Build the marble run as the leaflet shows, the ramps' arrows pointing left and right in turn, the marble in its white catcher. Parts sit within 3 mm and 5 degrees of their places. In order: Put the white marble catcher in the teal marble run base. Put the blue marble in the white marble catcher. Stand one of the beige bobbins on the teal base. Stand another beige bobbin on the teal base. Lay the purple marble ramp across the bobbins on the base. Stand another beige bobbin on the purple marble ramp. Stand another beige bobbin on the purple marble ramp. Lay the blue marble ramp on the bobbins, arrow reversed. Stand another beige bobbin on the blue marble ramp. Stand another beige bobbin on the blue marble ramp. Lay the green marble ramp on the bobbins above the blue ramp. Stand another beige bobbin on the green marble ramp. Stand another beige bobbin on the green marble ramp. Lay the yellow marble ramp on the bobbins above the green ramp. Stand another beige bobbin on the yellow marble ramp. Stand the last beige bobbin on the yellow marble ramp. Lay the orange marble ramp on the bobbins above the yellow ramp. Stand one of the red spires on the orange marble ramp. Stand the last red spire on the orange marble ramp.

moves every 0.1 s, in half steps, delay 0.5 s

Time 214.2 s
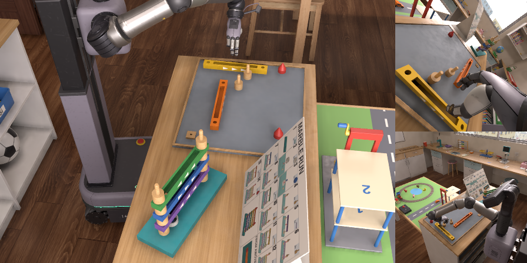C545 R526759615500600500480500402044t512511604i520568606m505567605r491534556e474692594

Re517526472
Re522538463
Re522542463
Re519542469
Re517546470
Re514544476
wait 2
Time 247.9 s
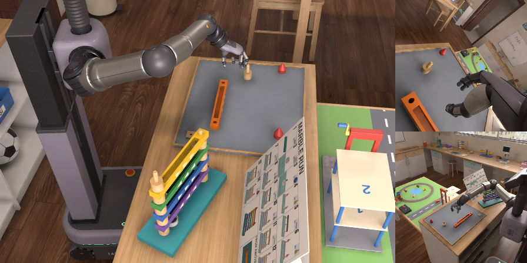C545 R525751583499600500600501505043t513511605i519567606m505567605r491534556e467694515

R513536520
R507524509
hold
R500504500
hold
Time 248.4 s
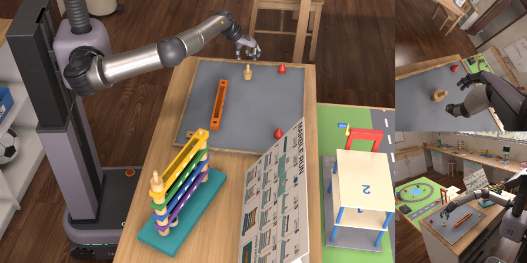C545 R536760602499600500600501510043t513511605i519567606m505567605r491534556e470706538

R498498500
hold
hold
hold
R498498500
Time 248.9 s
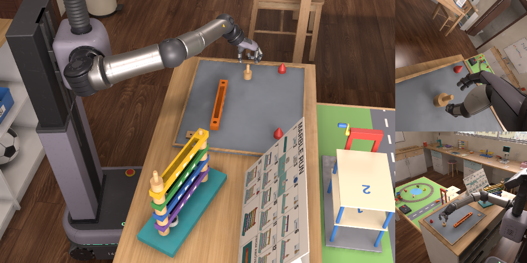C545 R537764603500600500600500510043t513511605i519567606m505567605r491534556e471708539

R496498499
hold
hold
R498498500
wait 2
R500514500
R500532500
R500554500
R500562500
R500558500
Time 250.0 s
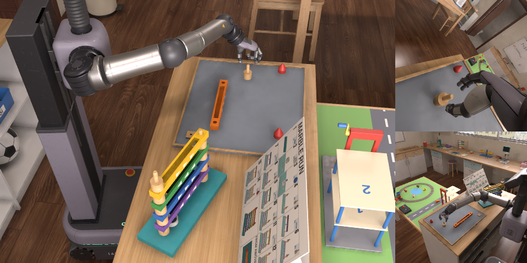C545 R537764603500600500600500510043t513511605i519567606m505567605r491534556e471707539

R498546500
R498528500e500520498
hold
hold
hold
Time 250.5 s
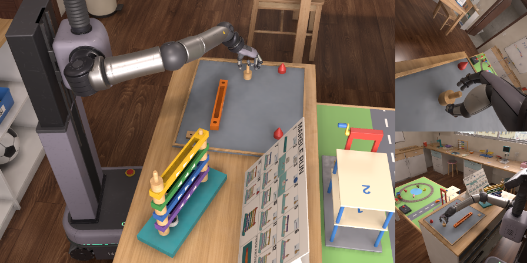C545 R538774603500600500600500510043t513511605i519567606m505567605r491534556e471712540

hold
Rt501512500i498491500m499492500
hold
Ri499491500m499492500
Rt501505500i500494500m499494500
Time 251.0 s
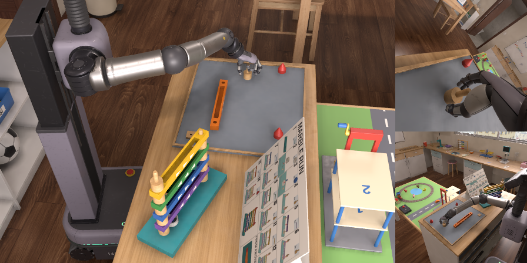C545 R538778603500600500600500510043t513511605i519567606m505567605r491534556e471715540

Rt501507499i500490499
Rt501510498m500493499
Rt501514496m500493498
Rt501515496m501493498
Rt501517496
Rt501519495m501494497
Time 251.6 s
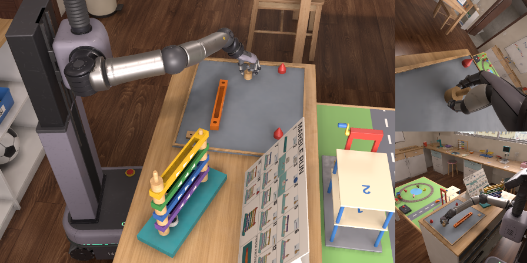C545 R538778603500600500600500510027t514519605i518559606m503558606r491534556e471715540

hold
hold
hold
hold
hold
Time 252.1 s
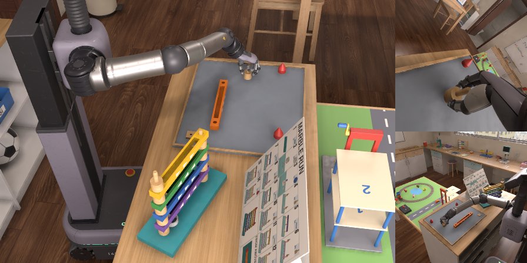C545 R538777603500600500600500510025t514520605i518558607m503556606r491534556e471715540

R500500502
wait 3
R498484500
R498464500
R496438497
R494422489
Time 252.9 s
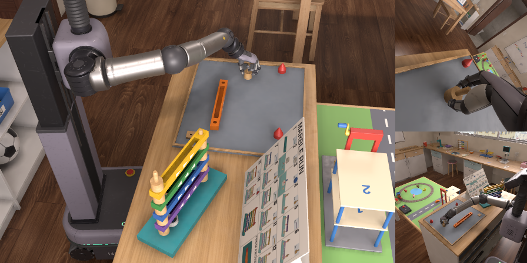C545 R538778603500600500600500510025t514520605i519559607m504556605r491534556e471715540

R486412463500502498500e498446447
R474414433500506500500e495440418
R463420399500510500500e487436389
R457430378500512500500e477438375
R453436365500514500500e467446367
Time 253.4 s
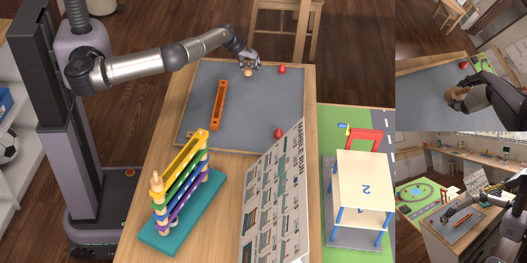C545 R537769602500600500600500510025t514521605i519559607m504556605r491534556e471710539

R449442360500514500500e454454367
R450442358500514502500e446464372
R448444358500514502500e437474376
R450444358500514502500e428482381
R449444360500514502500e421492388
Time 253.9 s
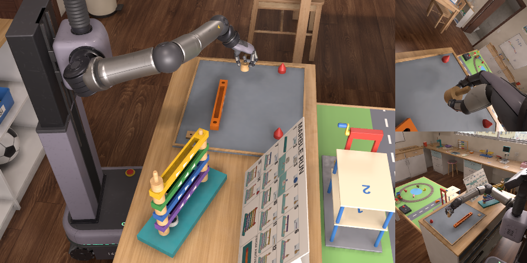C545 R531753581501600500600499503025t514521605i519559607m504556605r491534556e468697516

R449444360498514502500e415500395
R449444360498514502500e410508403
R449444360498514502500e409518411
R451444361500514502500e408528418
R451444361500514500500e408536429
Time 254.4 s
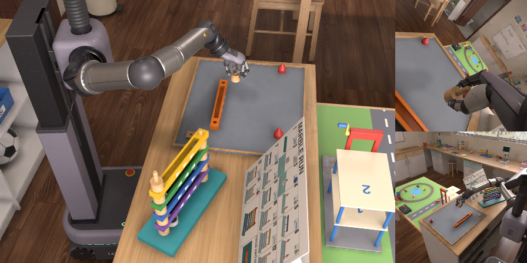C545 R520741550501600501600499492024t514521605i519559607m504556605r491534556e454691489

R452444359500516500500e414542440
R449444360500516502500
R451444361498514502500
R453444365498514502500
R456448369498512500500
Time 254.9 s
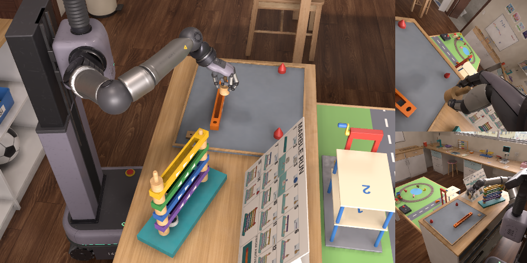C545 R510729520501600501598500482024t514521605i519559607m504556605r491534556e434695469

R460456384500512500500
R467466404500510502500
R475480427500508502500
R482492449498506500500
R488508472498504500500
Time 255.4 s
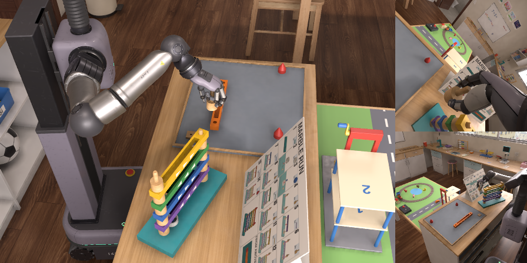C545 R500717490501600500596500472024t514521605i519559607m504556605r491534556e418705460

R494516487
R498516498
hold
hold
hold
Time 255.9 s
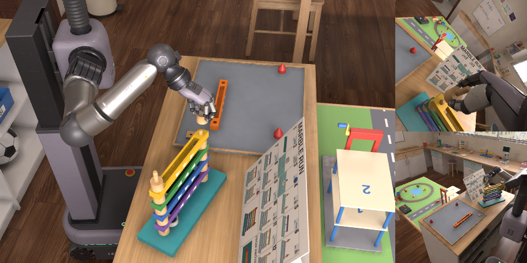C545 R494713474500600501594500466024t514521605i519559607m504556605r491534556e413710458

hold
hold
hold
R501498504
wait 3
R497508504502500498500
R493516505505500497500
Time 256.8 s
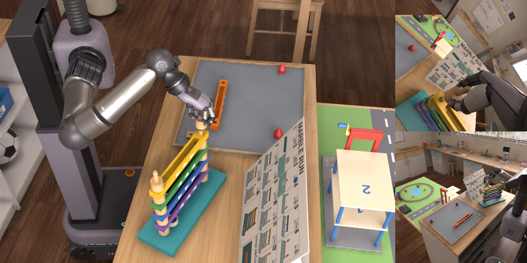C545 R494715473500600500594500466024t514521605i519559607m504556605r491534556e412711458

R493520503
R495516503
R500510502
hold
hold
hold
